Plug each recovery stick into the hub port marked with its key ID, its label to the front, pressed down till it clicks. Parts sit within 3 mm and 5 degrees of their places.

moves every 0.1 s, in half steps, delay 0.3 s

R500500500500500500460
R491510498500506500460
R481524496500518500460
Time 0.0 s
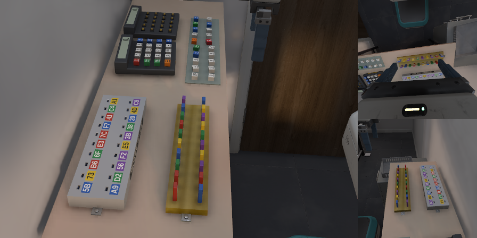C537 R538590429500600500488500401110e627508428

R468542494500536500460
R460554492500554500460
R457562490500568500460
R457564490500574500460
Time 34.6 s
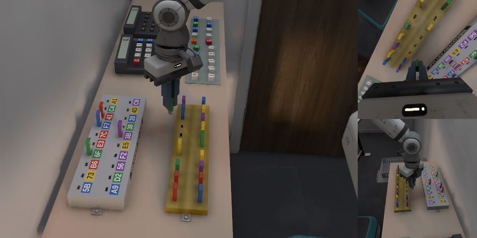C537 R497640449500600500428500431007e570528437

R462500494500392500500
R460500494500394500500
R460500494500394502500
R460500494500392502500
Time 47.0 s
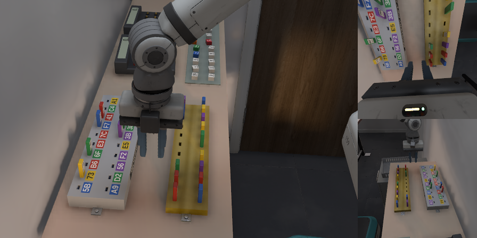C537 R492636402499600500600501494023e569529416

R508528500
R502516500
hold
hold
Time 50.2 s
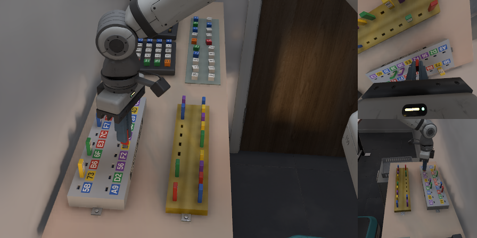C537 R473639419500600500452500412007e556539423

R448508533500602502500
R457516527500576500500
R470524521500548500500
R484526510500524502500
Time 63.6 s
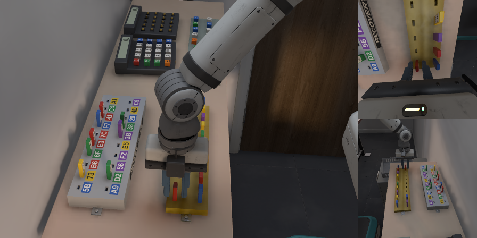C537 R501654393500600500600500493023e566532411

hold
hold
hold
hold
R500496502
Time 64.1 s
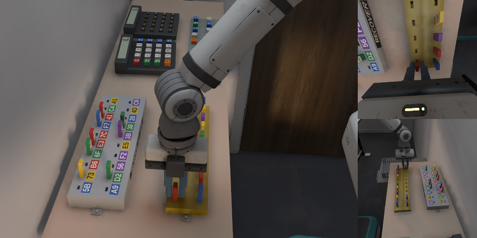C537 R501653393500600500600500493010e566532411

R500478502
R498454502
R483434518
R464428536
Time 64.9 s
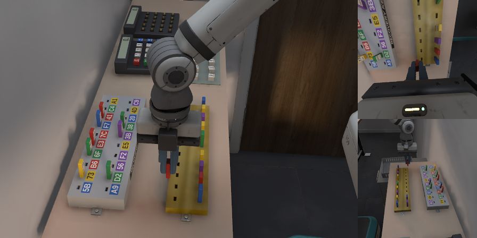C537 R496640398500600499600500493007e570528414

R422500577
R422500577
R424502577
R425504575
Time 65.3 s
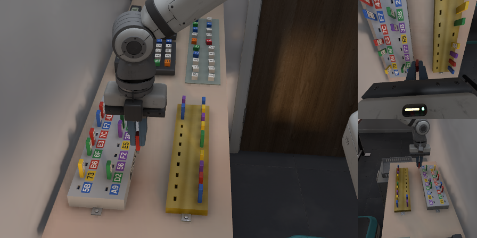C537 R480637414500600499600500493007e562534421

R433508569
R443516559
R459526541
R476534523
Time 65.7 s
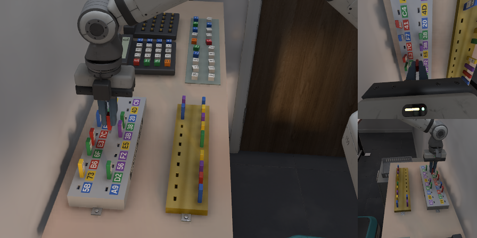C537 R464637430500600499600500493007e551545428

R490532510
R497522505
R500510500
hold
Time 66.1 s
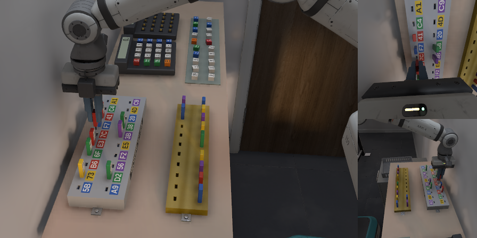C537 R456643437500600499600500493007e544556432

hold
hold
R502508500
R502516500
R502522500
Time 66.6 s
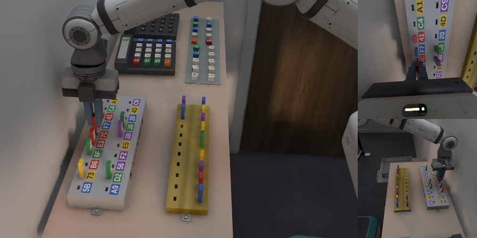C537 R456645437500600500600500493007e543557433

R500524500
R502528500
R502532500
R502526500502502498500
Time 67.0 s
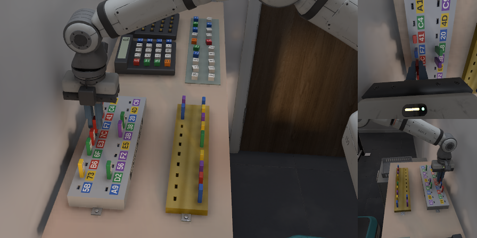C537 R456648437500600500600500493007e543558433

R502524500
R502512500
R502502500
R502498500
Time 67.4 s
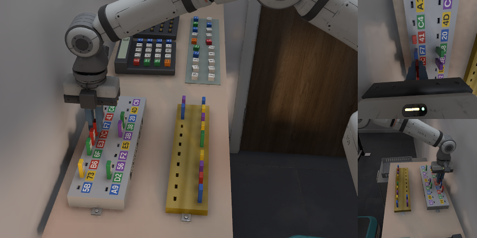C537 R456650437499600500600501493007e542559433

hold
hold
R502500500500500500510
R500500500500500500509
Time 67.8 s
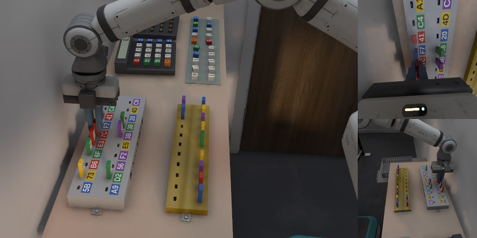C537 R456650437500600500600500493007e542559433

hold
hold
hold
R502496500500500500507
R500476500
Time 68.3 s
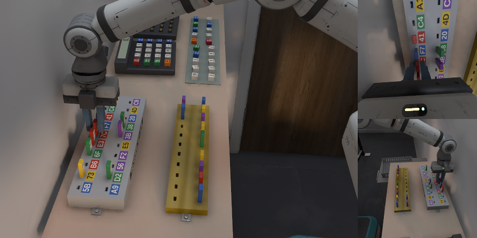C537 R456650437500600500600500493016e542559433

R505452503
R525434511
R551432522
R576452531
R594480540
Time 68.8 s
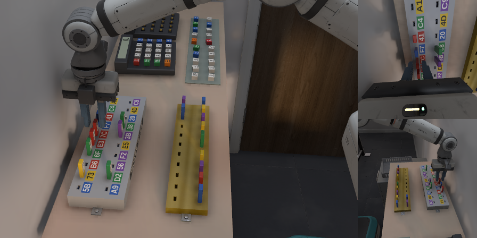C537 R456645437500600500600500493023e543556432

R603496544
R605498544
R605500542
R600502541
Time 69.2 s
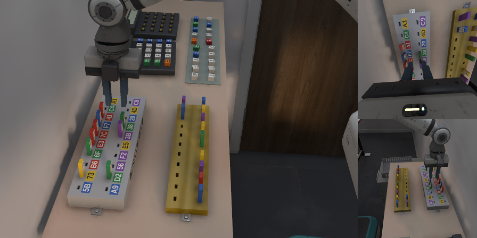C537 R470636444499600500600501493023e555541435

R592510538
R578520533
R556532523
R536536515
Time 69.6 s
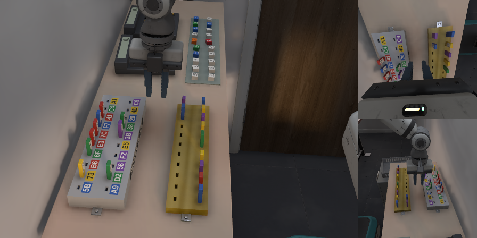C537 R492636453499600500600501493023e570528439

R518532509
R507524503
hold
hold
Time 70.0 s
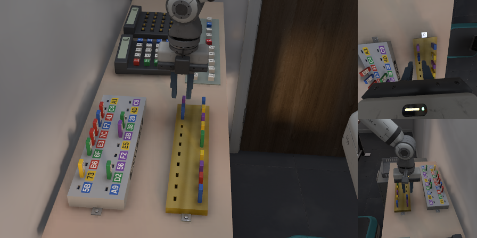C537 R505642458500600500600500493023e575525441

R500500500
hold
hold
hold
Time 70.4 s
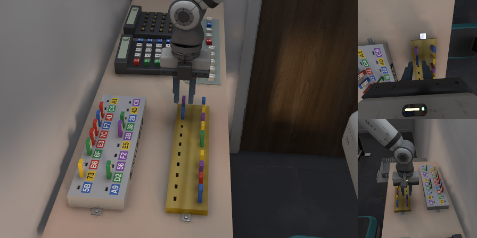C537 R506645459500600500600500493023e574526442

R500518500
R500536500
R500542500
R500534500500500500477
R500520500
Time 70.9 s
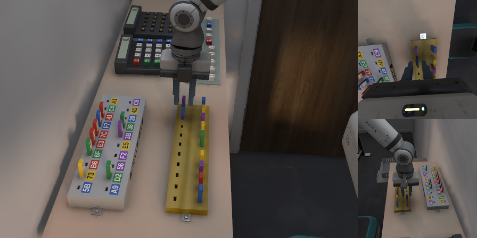C537 R506647459500600500600500493023e573526442

R500506500
hold
hold
hold
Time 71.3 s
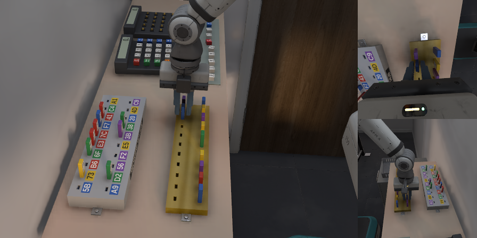C537 R506654459500600500600500493012e569530443

R500496500
R500478500
R500454498500502500500
R494428489500516500500
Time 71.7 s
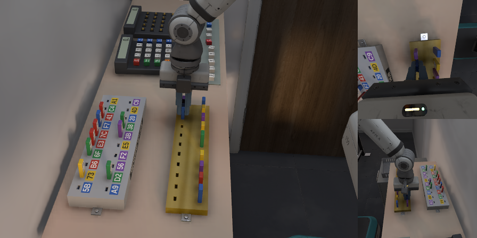C537 R506653459500600500600500493007e569529443

R485416477500536500500
R470424453500566500500
R458444433500592500500
R451470418500608498500
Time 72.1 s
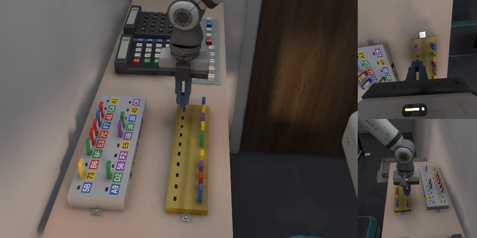C537 R505642457500600500599500485007e573526441

R448488415498614500500
R445498413498614500500
R445498411498614500500
R445500411498616500500
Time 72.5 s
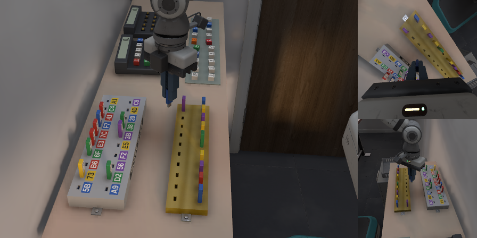C537 R496632443501600501568500426007e574524435

R445502411500616502500
R445502411500616500500
R445500411498616500500
R445504413498616500500
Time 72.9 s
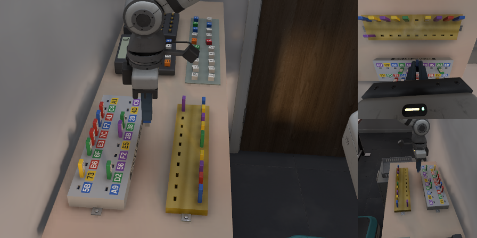C537 R485632424500600500491500400007e567530427

R450508416500614502500
R459526429500612502500
R468542445500602502500
R481550469498576500500
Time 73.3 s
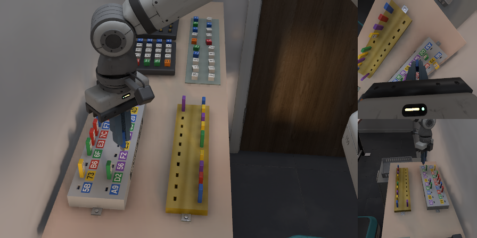C537 R473632406501600500420501440007e558538419

R491548486498548500500
R497536496498524500500
R500524500500508500500
hold
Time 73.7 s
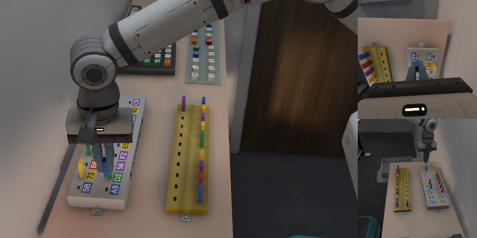C537 R467641396501600500400501500007e551547412

R500502500
hold
hold
hold
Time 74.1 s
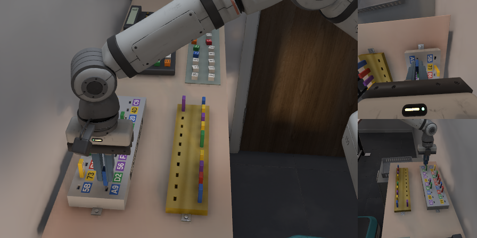C537 R467646395501600500400501507007e549549412

R500508500
R500518500
R500524500
R502524500
R502526500
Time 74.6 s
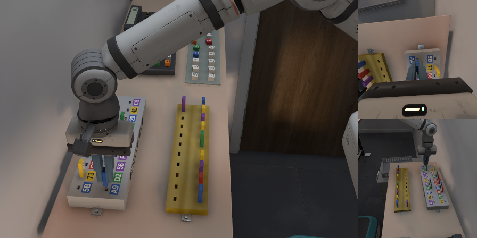C537 R467647395500600500400500507007e549550412

R502530500
R502526500
R502524500
R500514500
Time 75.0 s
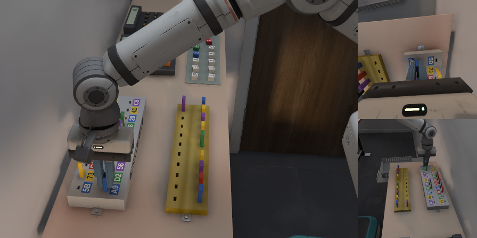C537 R467650395500600500400500507007e548551412

R500502500
R502500500
hold
hold
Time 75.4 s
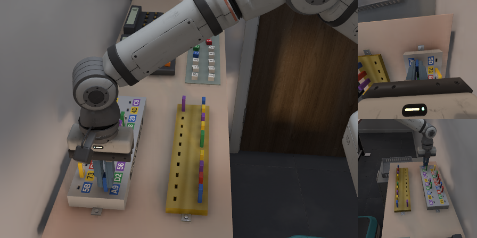C537 R467650395500600500400500507007e548551411

R502500500500500500510
R502500500500500500505
hold
hold
R500488500500500500511
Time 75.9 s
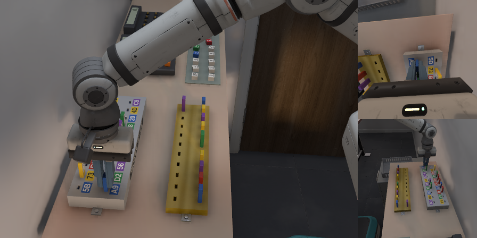C537 R467650395500600500400500507007e548551412

R498468500
R508444500
R528426498
R554432495
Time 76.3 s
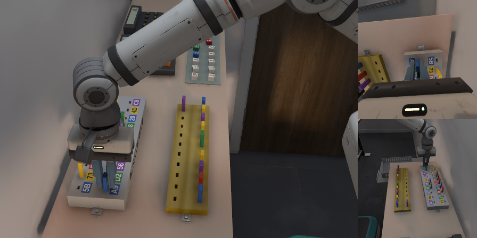C537 R467649395500600500400500507012e549551412

R582460493
R599488494
R605496493
R604500491
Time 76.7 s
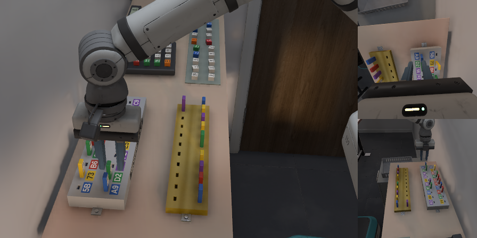C537 R473636395500600500400500507023e556541412

R602502491
R594510493
R580520494
R558532496
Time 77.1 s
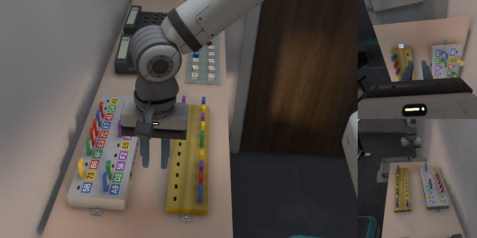C537 R494635393499600500400499507023e571528413

R536538497
R520536498
R508528500
R502516500
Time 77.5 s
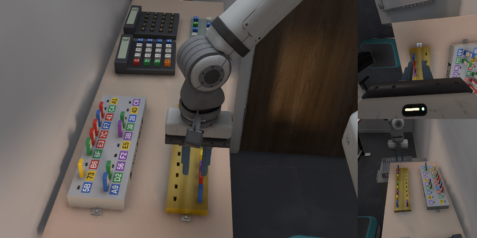C537 R511639392499600500400499507023e580522413

R500506500
hold
hold
R500518500
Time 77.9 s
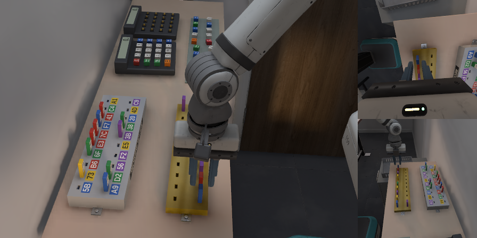C537 R514645392500600500400500507023e578523412

R500538500
R500544500
R500534502
R500518502
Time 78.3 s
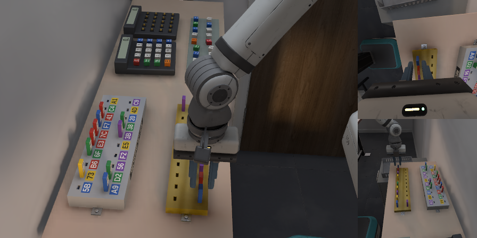C537 R514647392500600500400500507023e577524412

hold
hold
R500498500500500500477
hold
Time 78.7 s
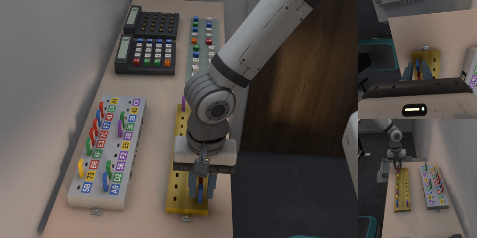C537 R514654392500600500400500507023e573527410

hold
hold
hold
hold
R500496500
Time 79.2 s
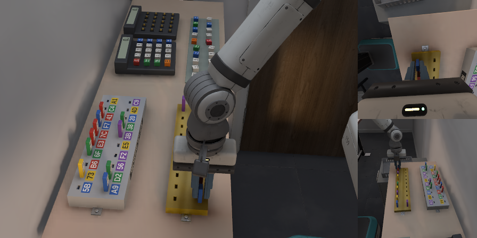C537 R513653392500600500400500507008e573527410

R500478500
R496454499
R480428502
R458418505
R430436506
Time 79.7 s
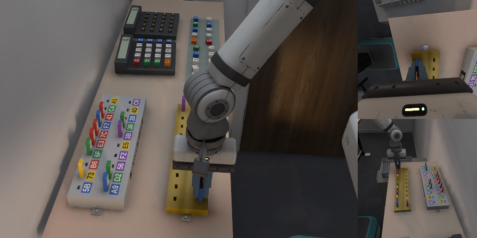C537 R513652392500600500400500507007e574526411

R407462507
R393486508
R389496508
R391500508
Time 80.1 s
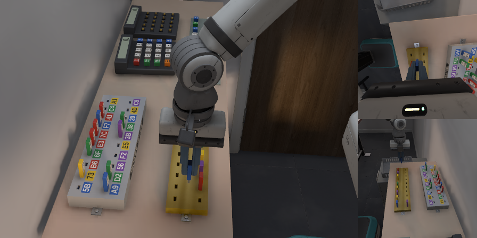C537 R505637393500600500400500507007e577524413

R391502508
R391502508
R393504508
R406514509
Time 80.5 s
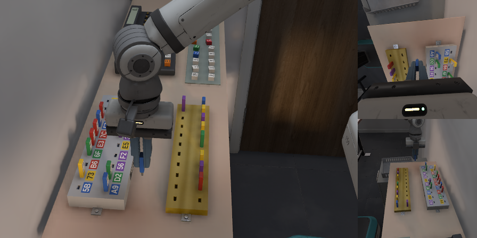C537 R482635394501600500400501507007e562535413

R422526508
R449536502
R472542502
R490534500
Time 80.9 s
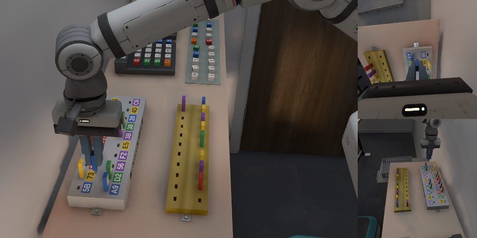C537 R460636396501600500400501507007e547552412

R498524500
hold
hold
R500500500
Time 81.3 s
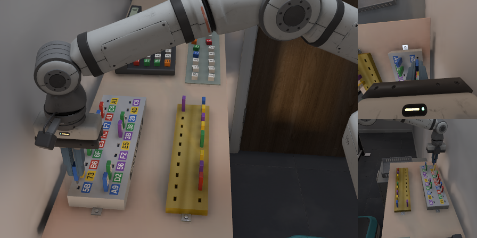C537 R453644396500600500400500507007e541563412

R500500500
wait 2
R500506500
R500516500
R500522502
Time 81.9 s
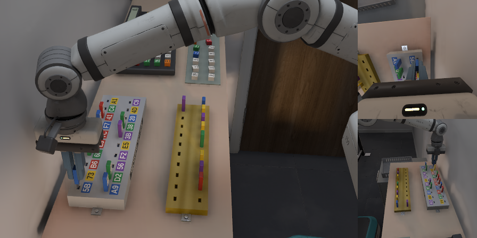C537 R453645396500600500400500507007e541563412

R500524502
R500528500
R500530500
R500526500
